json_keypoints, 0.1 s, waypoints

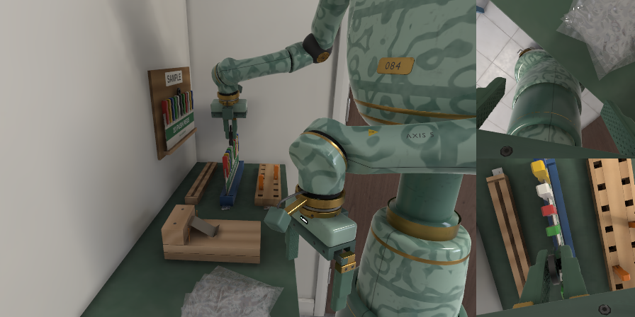R 197 -549 1002, -12 -21 -97, -87 50 0, 13. L 284 26 914, 0 0 -100, 0 -100 0, 110. Base. Camera 534 326 1245, -36 -87 -33, -92 39 -2
{"right": {"points": [211.5, -523.9, 1118.4, 211.5, -557.5, 1002.0, 182.7, -541.0, 1002.0]}, "left": {"points": [283.7, 26.1, 1034.5, 283.7, -38.9, 914.4, 283.7, 91.1, 914.5]}, "base": [0.0, 0.0, 0.000]}

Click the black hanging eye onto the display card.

{"right": {"points": [210.0, -524.4, 1118.8, 204.1, -554.0, 1002.2, 186.8, -544.1, 1002.3]}, "left": {"points": [284.2, 26.2, 1033.5, 284.2, -38.8, 913.5, 284.2, 91.2, 913.5]}}
